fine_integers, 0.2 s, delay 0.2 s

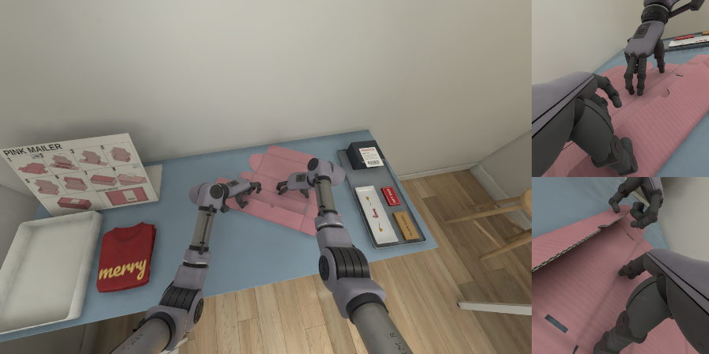R 605 -59 14, 4 1 -100, 8 100 2, 96, tips 15 -14 122, 26 105 125, 5 112 124, -11 40 66, -27 38 60. L 551 109 40, -2 -43 -90, -82 53 -23, 30, tips 16 -15 108, 24 -77 110, 5 -43 74, -11 -40 66, -27 -38 59. Base. Camera 227 9 794, 49 7 -87, 14 -99 0
60469,-5906,1399,1279,30955,220,9600,1505,-1352,12233,2588,10504,12458,500,11238,12405,-1130,4012,6640,-2705,3766,5984,55062,10877,3968,13074,-25469,5650,3004,1592,-1524,10818,2366,-7708,10989,500,-4348,7423,-1126,-3971,6633,-2709,-3784,5939,0,0,0

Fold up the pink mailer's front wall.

59281,-6175,-92,1020,31233,-531,8914,1602,-969,12433,2591,10539,12445,500,9146,12822,-1120,4013,6632,-2674,3773,5976,55980,10502,3075,12278,-25772,5684,2798,1386,-1742,10877,2429,-7715,10995,500,-4367,7395,-1128,-3971,6643,-2699,-3739,5902,3,-2,-3
